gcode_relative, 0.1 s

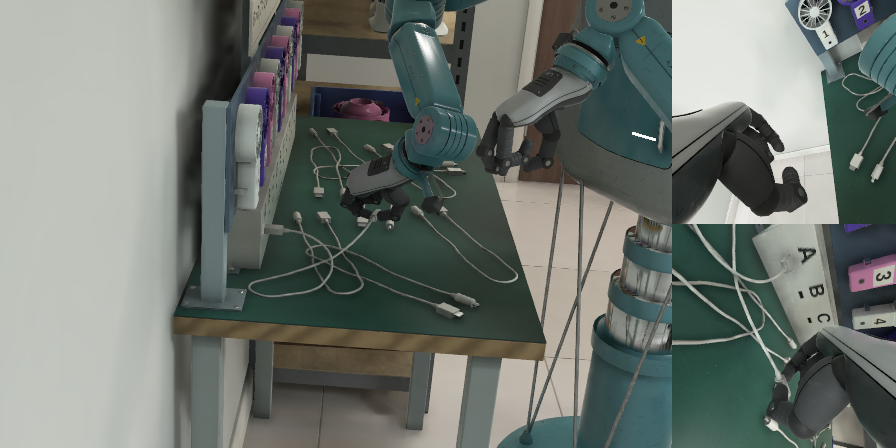R 458 -160 40, -36 -37 -86, 72 -69 0, 0, tips 18 35 106, 18 57 108, 6 44 63. L 446 138 210, 0 0 -100, -100 0 0, 13, tips 18 -27 106, 17 -67 107, 6 -43 75. Base. Camera 1181 1011 605, -45 -80 -39, -88 46 6

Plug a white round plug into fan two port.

T1 G91 G1 X2.3 Y-0.8 Z2.1 A0.0 B0.0 C4.0 S0.0
